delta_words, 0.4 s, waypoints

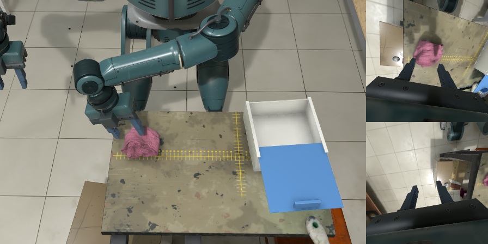R -426 833 730, -1 100 -1, 100 1 7, 46. L -139 913 640, 32 95 -2, 95 -32 -7, 56. Base. Camera 994, 0 81 59, 100 0 0

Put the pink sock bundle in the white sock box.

R right 0 L right 22 up 24 near 2 tipaway 1 ccw 3 tipleft 16 B500500500
